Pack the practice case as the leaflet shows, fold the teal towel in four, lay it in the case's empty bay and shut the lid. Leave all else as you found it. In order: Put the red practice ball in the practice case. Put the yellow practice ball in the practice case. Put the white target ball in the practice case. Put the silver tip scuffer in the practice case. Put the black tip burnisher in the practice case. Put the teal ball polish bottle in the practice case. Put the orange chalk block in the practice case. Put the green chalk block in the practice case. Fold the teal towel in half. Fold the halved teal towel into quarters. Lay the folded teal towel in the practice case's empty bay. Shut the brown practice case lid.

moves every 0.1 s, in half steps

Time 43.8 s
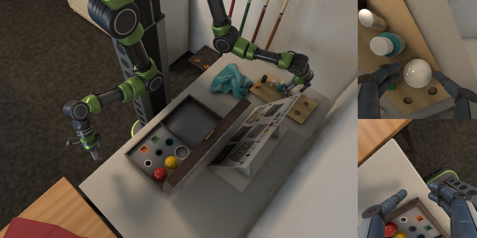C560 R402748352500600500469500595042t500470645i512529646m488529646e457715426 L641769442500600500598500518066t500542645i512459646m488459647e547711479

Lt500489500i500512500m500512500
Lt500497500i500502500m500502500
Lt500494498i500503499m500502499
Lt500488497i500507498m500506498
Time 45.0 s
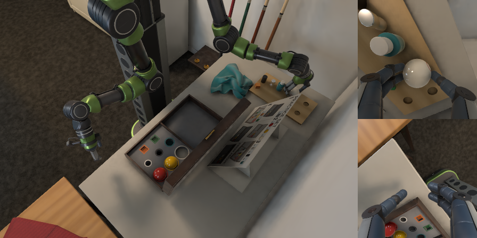C560 R402748352500600500469500595042t500470645i512529646m488529646e457715426 L641769442500600500598500518050t500534645i512467646m488467646e547711479

L498480501
L498450501
L496410499
L491380498
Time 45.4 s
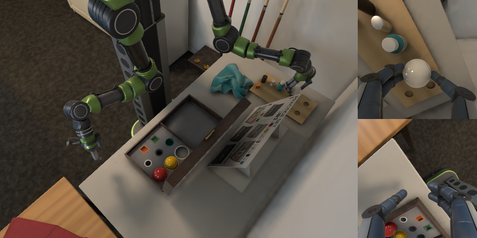C560 R402748352500600500469500595042t500470645i512529646m488529646e457715426 L641761442500600500598500518050t500534645i512467647m488467647e547711479

L464378491500502500500
L427402483500504500500
L389436472501506502500
L367468468501506502500
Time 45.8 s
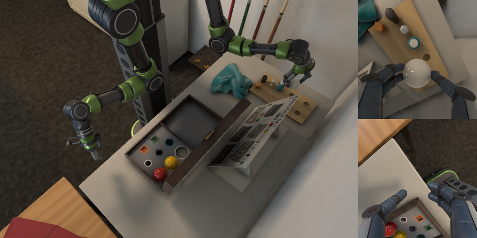C560 R402748352500600500469500595042t500470645i512529646m488529646e457715426 L630746439500600500599500516050t500534645i512467647m488467647e543712480

L356486465501506502500
L351496464501506502500
L351498462500506500500
L351500464500506500500
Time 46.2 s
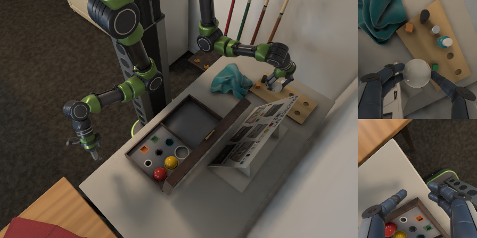C560 R402748352500600500469500595042t500470645i512529646m488529646e457715426 L606745433501600500599499513050t500534645i512467647m488467647e529715485

L351500464501506502500
L351500464501506502500
L353500461501506502500
L352500460501508502500
